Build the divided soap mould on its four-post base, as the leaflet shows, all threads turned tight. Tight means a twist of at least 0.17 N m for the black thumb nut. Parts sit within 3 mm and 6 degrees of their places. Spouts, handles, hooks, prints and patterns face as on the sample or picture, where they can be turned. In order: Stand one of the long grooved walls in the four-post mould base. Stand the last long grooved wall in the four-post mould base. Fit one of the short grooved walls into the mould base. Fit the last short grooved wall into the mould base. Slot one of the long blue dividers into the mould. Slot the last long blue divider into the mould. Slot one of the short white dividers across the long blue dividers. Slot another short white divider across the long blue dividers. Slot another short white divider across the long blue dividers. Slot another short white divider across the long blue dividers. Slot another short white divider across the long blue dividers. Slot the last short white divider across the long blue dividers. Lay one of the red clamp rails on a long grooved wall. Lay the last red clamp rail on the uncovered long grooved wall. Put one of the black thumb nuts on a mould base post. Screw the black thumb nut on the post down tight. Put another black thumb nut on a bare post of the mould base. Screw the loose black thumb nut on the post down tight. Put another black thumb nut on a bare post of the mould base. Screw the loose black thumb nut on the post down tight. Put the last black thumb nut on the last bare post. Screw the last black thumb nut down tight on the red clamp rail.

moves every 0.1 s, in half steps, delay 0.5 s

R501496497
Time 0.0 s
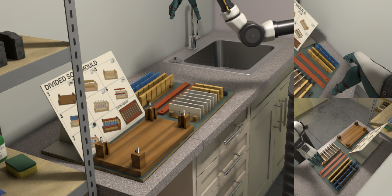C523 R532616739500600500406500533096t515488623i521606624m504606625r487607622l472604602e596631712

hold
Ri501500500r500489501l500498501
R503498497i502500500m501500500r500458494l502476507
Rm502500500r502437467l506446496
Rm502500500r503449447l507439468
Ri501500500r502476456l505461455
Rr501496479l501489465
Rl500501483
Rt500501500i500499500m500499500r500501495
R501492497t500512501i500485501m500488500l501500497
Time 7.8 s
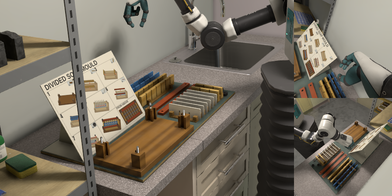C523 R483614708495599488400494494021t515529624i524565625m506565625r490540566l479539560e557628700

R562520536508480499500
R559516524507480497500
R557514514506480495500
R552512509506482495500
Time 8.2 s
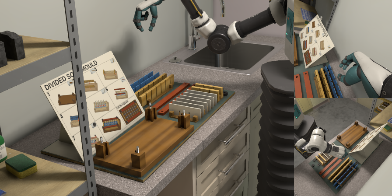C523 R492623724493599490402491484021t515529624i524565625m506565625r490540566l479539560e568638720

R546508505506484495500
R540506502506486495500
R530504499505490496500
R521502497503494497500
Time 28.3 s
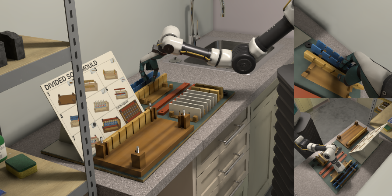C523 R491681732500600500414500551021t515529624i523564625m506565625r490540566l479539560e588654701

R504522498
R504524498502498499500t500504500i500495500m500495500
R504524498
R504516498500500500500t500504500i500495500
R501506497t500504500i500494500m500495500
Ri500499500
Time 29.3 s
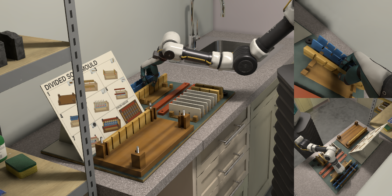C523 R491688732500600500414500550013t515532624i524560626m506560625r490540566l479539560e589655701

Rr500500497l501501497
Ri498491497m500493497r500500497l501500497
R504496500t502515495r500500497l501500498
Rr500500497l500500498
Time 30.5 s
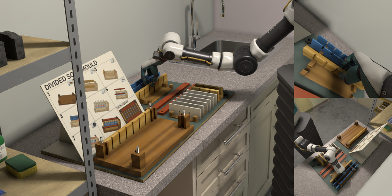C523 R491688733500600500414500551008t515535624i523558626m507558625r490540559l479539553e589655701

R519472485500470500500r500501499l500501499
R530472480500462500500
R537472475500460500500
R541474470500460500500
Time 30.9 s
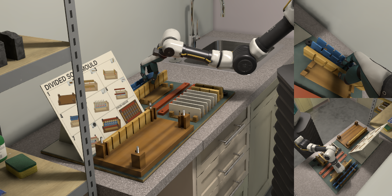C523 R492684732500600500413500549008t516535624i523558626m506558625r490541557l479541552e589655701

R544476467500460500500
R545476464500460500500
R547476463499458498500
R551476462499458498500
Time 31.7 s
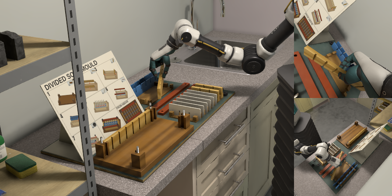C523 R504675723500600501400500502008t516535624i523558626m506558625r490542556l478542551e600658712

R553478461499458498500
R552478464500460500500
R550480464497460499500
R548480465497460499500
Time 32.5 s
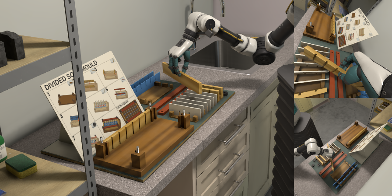C523 R525667709500600502415501447008t516535624i523558626m506558625r490542556l478542551e614655729

R524484480499460498500
R519486485500464500500
R513490490500472500500
R508492494500482500500
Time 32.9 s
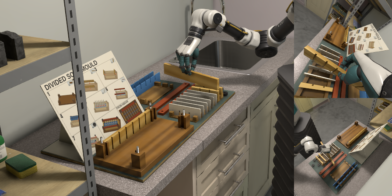C523 R534664703500600501433501425008t516535624i523558626m506558625r490542556l478542551e618650736

hold
hold
hold
hold
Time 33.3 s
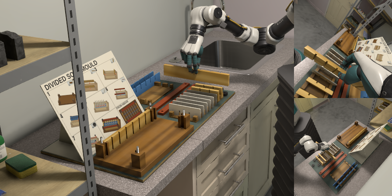C523 R538662700500600501453501412008t516535624i523558626m506558625r490542556l478542551e617648738

hold
R499498494
hold
Rt500515495i499491497m500494498r500501499
R499496498
hold
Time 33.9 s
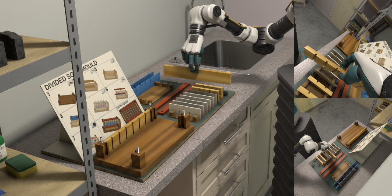C523 R539662699500600501460501408008t516535624i523558626m506558625r490542556l478542551e616647738

hold
B501500503
B504501511
B509502523
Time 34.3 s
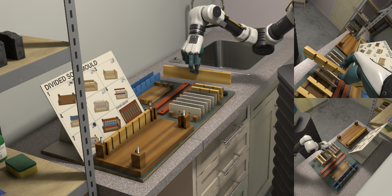C523 R539662699500600501460501408008t515535624i523558626m506558625r490543556l478542551e615648737

Rt502515495m499492496 B515504536
B520505548
B523506558
B526507566
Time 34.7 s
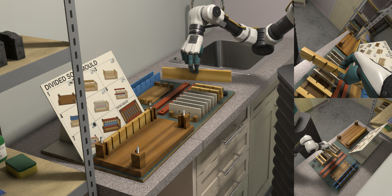C523 R539662699500600501460501408008t514535624i524558626m507559625r490543556l478542551e615648737

B528508572
B530508577
B531509579
B531509579
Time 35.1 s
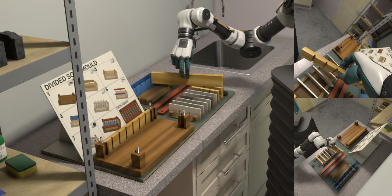C523 R526662683500600501471501404008t515535624i524558626m506558625r490543556l478542551e599648731

Rt503515495 B530509578
B528508573
B526507566
B523506559
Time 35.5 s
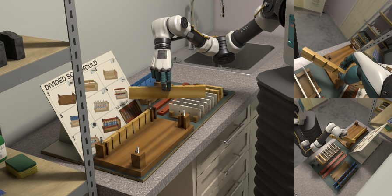C523 R506662651500600501493501400008t515535624i524558626m506558625r490543556l478542551e569648715

B519505548
B515504538
B510502525
B505501513
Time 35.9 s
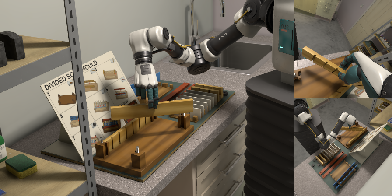C523 R493662614500600501515501401008t515535624i524558626m506558625r490543556l478542551e540648690

hold
hold
hold
hold
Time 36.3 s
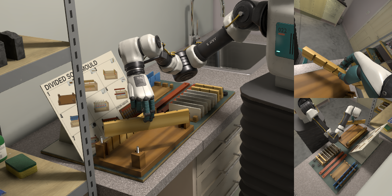C523 R489662591499600501528501404008t515535624i524558626m506558625r490543556l478542551e525648672

hold
R501498497500494500500
R504496500500484500500
R510496507499474498500
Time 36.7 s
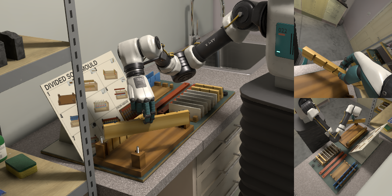C523 R490662590499600501529501404008t515535624i524558626m506558625r490543556l478542551e523647669

R515496513497466499500
R521496523497462499500
R528496529499460498500
R534500535498460496500
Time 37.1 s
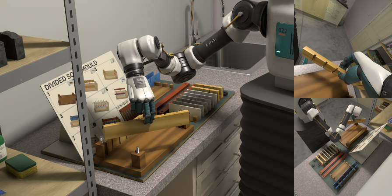C523 R490662590499600501532501405008t515535624i524558626m506558625r490543556l478542551e523648668

R537502538498460496500
R534506542498460496500
R531508539501462497500
R523512531501468497500
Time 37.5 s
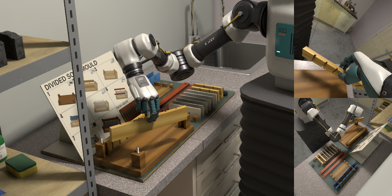C523 R492662592500600499550499414008t515535624i524558626m506558625r490543556l478542551e521646669

R516516521499474498500
R507520510499486498500
R503522503
R502516499
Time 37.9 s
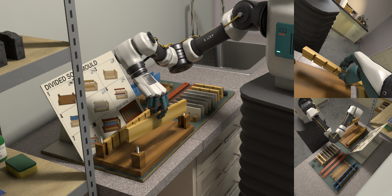C523 R499663601502600499575497434008t515535624i524558626m506558625r490543556l478542551e521641675

hold
hold
hold
R502498499498500501500
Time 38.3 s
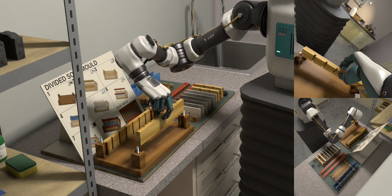C523 R502667605504600499584496446008t515535624i524558626m506558625r490543556l478542551e522641677

R502504499495498502500
R503508501
R503510501496500502500
R503508501
R503506501498500501500
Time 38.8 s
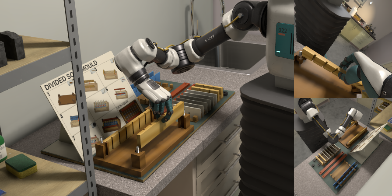C523 R502669605504600499584496445008t515535624i524558626m506558625r490543556l478542551e523642677

R504502500
R505500502
R503500501
R502502499502500499500
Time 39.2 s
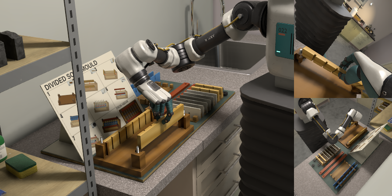C523 R502670605503600496584495446008t515535624i524558626m506558625r490543556l478542551e523641679

R501502497504500498500
R502500499
R502498499
R504500498
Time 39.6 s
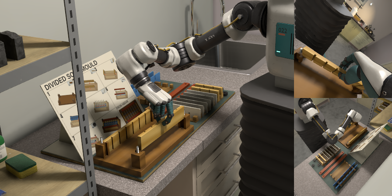C523 R502672606503600495584495446008t515535624i524558626m506558625r490543556l478542551e524641681

R503500497502500499500
R501500497
R500500496502500499500
R500502496502500499500
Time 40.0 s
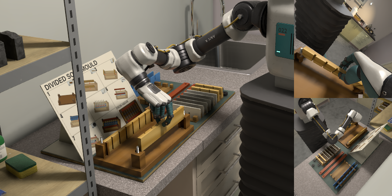C523 R502673606503600496584495446008t515535624i524558626m506558625r490543556l478542551e524642679

Rt503516495
hold
hold
R501508497
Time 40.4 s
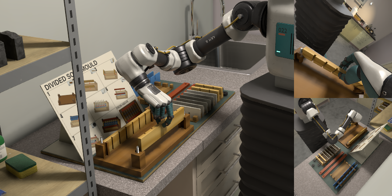C523 R502674606504600497584495446008t515535624i524558626m506558625r490543556l478542551e524643678

R501522497
R502534499502500499500
R502536499
R502530499
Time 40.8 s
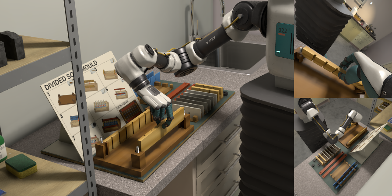C523 R502674605504600498584495446008t515535624i524558626m506558625r490543556l478542551e525645676

R502520499t502512496i499493497m500495498
R502508499t501504499i500498499m500498499
R502502499t500499500i500501500m500501500
Rt500497500i500503500m500503500
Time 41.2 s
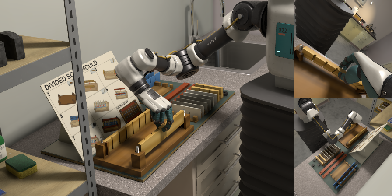C523 R502678605505600498584495446008t516535624i524558626m506558625r490543556l478542551e526648675

Rt500495500i500505500m500505500
hold
Rt500498500i500504500r500499502l500499501
Rr500498506l501498505
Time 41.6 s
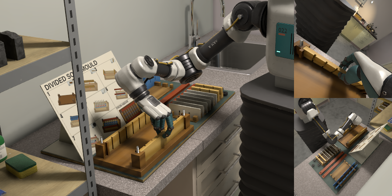C523 R502684605505600499584495446009t516534624i524558626m506558625r490543556l478542551e529651673

R501492497r500499504l500499504
R504480498r500497504l501498504
R495468498501502502500m500501500r500499505l500499504
R480464494501508502500l501499504
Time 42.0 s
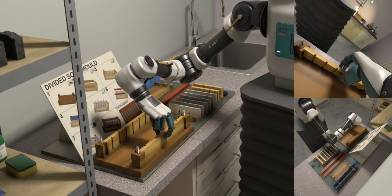C523 R502684605505600499584495446017t516531624i524562626m506562625r490543556l478542551e529651673

R456464491502514504500l500500503
R430464490502520505500r500500502
R424468488502522505500
R441478487502520504500r500500501
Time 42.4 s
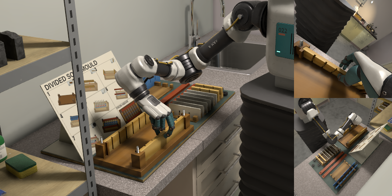C523 R502682605505600499584495446020t516529624i524565626m506564625r490541560l478540555e528650674

R467490491502512504500
hold
R501496497
hold
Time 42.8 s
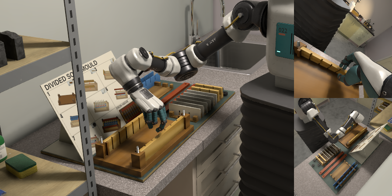C523 R495676605503600499580497440021t516529624i524565626m506565625r490540565l478539559e524647671

hold
hold
B499501495
B497503486
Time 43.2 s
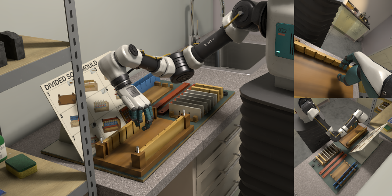C523 R484673602501600500573500432021t516529624i524565626m506565625r490540566l478539559e521647666

B495506476
B493508467
B491510458
B489512449
